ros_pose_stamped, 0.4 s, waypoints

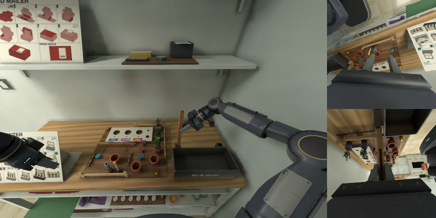R 504 -110 257, 0 71 -71, -100 0 0, 19. L 274 417 322, 23 -11 -97, 42 91 0, 40. Base. Camera 59 -1 718, 81 -1 -59, -1 -100 0
right_pose: {position: {x: 0.5037, y: -0.1104, z: 0.2570}, orientation: {x: -0.653, y: 0.653, z: 0.270, w: 0.272}}
right_gripper: {position: 0.0191}
left_pose: {position: {x: 0.2742, y: 0.4167, z: 0.3215}, orientation: {x: 0.211, y: 0.969, z: -0.029, w: 0.125}}
left_gripper: {position: 0.0399}
base: {forward: 0.0000, left: 0.0000, turn_left: 0.000}

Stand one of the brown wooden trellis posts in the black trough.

right_pose: {position: {x: 0.5036, y: -0.1099, z: 0.2497}, orientation: {x: -0.653, y: 0.653, z: 0.271, w: 0.272}}
right_gripper: {position: 0.0000}
left_pose: {position: {x: 0.2742, y: 0.4167, z: 0.3215}, orientation: {x: 0.211, y: 0.969, z: -0.029, w: 0.126}}
